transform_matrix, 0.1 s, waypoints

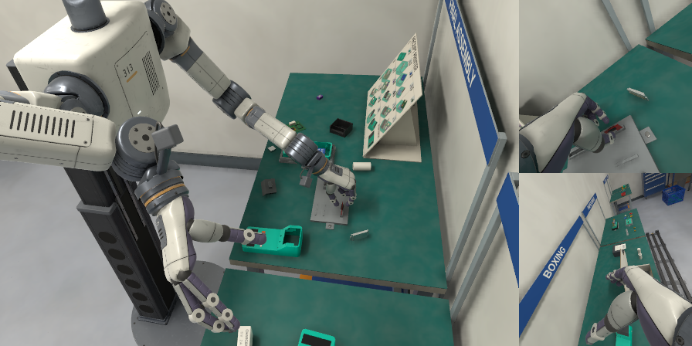R 491 -462 503, 83 4 -56, -11 -97 -23, 96, tips 15 -12 123, 21 106 124, 4 106 125, -13 107 122, -28 104 102. L 589 114 49, 8 1 -100, -100 -6 -8, 8, tips 15 -30 125, 16 -63 125, 6 -44 74, -10 -41 66, -22 -39 60. Camera 618 -739 961, -23 70 -68, 97 22 -9
right matrix: 0.551 -0.111 0.827 0.491 -0.251 -0.967 0.037 -0.462 0.796 -0.228 -0.561 0.503; gripper: 0.096; thumb: 0.015 -0.012 0.123; index: 0.021 0.106 0.124; middle: 0.004 0.106 0.125; ring: -0.013 0.107 0.122; little: -0.028 0.104 0.102
left matrix: 0.059 -0.995 0.078 0.589 -0.998 -0.058 0.005 0.114 -0.001 -0.078 -0.997 0.049; gripper: 0.008; thumb: 0.015 -0.030 0.125; index: 0.016 -0.063 0.125; middle: 0.006 -0.044 0.074; ring: -0.010 -0.041 0.066; little: -0.022 -0.039 0.060

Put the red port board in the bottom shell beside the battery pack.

right matrix: 0.551 -0.111 0.827 0.490 -0.251 -0.967 0.037 -0.461 0.796 -0.228 -0.561 0.502
left matrix: 0.050 -0.996 0.071 0.589 -0.999 -0.050 0.000 0.114 0.003 -0.071 -0.998 0.041; gripper: 0.000; thumb: 0.015 -0.036 0.125; index: 0.016 -0.059 0.125; middle: 0.006 -0.044 0.075; little: -0.021 -0.039 0.060
